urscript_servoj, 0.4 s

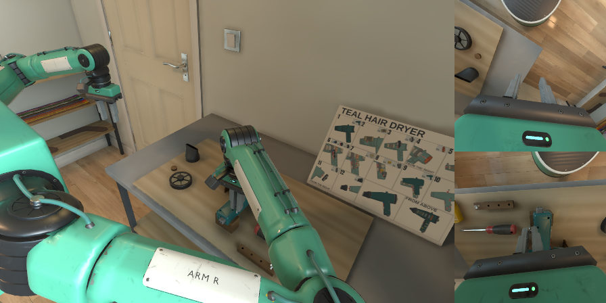R joints 73 65 -71 124 86 -97 50, 468 -308 119, 0 -1 -100, -13 99 -1, 8. L joints 88 58 -73 128 100 -103 91, 435 246 209, -1 0 -100, -35 94 0, 40. Torso joints 572. Base. Camera 67 -594 651, 63 51 -58, 64 -77 2
servoj([1.2737, 1.1384, -1.2331, 2.1645, 1.4988, -1.6961, 0.8744]) # right
rq_move(236) # right
servoj([1.5428, 1.0161, -1.2671, 2.2377, 1.7440, -1.7968, 1.5948]) # left
rq_move(163) # left
set_torso([0.572])
set_base([0.000, 0.000, 0.0000])

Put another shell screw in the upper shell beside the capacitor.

servoj([1.2778, 1.0838, -1.2288, 2.1504, 1.4981, -1.7066, 1.0264]) # right
rq_move(239) # right
servoj([1.5427, 1.0172, -1.2666, 2.2384, 1.7444, -1.7962, 1.5946]) # left
set_base([0.000, 0.000, 0.0003])
